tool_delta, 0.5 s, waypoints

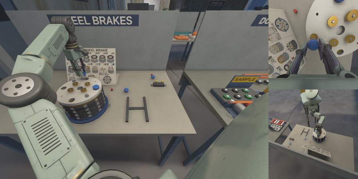R -328 304 532, 0 100 0, -27 0 -96, 34. Base. Head -34 40. Camera 510, 0 64 77, 100 0 0

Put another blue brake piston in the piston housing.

R512501502500500500490 B500500500 E500500
